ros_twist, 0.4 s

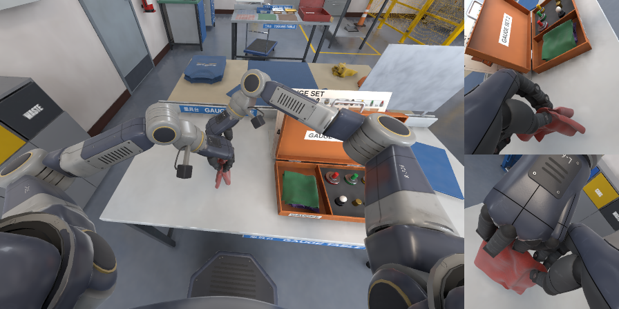R 467 81 175, 0 0 -100, -34 94 0, 0, tips 17 34 124, 25 50 125, 4 50 125, -10 43 56, -22 42 51. L 390 66 170, 8 2 -100, -31 95 -1, 0, tips 15 -39 125, 25 -54 125, 8 -53 126, -10 -43 56, -22 -42 51. Base. Head 5 52. Camera 109 8 606, 61 5 -79, 9 -100 0

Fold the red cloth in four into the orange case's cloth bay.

right_twist: {linear: {x: 0.006, y: -0.101, z: 0.043}, angular: {x: 0.00, y: 0.00, z: -0.29}}
right_gripper: {position: 0.000}
right_thumb: {thumb_x: 0.000, thumb_y: 0.000, thumb_z: 0.000}
right_index: {index_x: 0.000, index_y: 0.000, index_z: 0.000}
right_middle: {middle_x: 0.000, middle_y: 0.000, middle_z: 0.000}
right_ring: {ring_x: 0.000, ring_y: 0.000, ring_z: 0.000}
right_little: {little_x: 0.000, little_y: 0.000, little_z: 0.000}
left_twist: {linear: {x: 0.003, y: -0.077, z: 0.051}, angular: {x: 0.00, y: 0.00, z: -0.31}}
left_gripper: {position: 0.000}
left_thumb: {thumb_x: 0.000, thumb_y: 0.000, thumb_z: 0.000}
left_index: {index_x: 0.000, index_y: 0.000, index_z: 0.000}
left_middle: {middle_x: 0.000, middle_y: 0.000, middle_z: 0.000}
left_ring: {ring_x: 0.000, ring_y: 0.000, ring_z: 0.000}
left_little: {little_x: 0.000, little_y: 0.000, little_z: 0.000}
cmd_vel: {linear: {x: 0.000, y: 0.000}, angular: {z: 0.000}}
head: {pan: 0.00, tilt: 0.00}
